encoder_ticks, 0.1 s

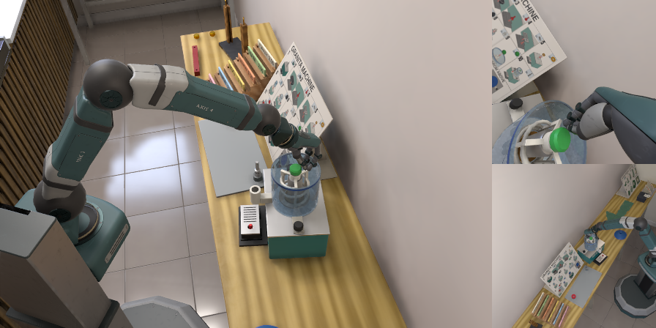R joints 57 29 97 16 -12, 406 -513 1068, -9 -9 -99, 68 -74 0, 0, tips 14 46 123, 24 48 125, 6 53 125. Torso joints 692. Base. Camera -386 -654 1954, 63 25 -74, 31 -95 -6
2694,2376,3155,2233,1916,0,14,46,123,24,48,125,6,53,125,692,0,0,2048

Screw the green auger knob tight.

2698,2376,3153,2238,1977,0,18,62,116,21,41,122,5,43,120,692,0,0,2048
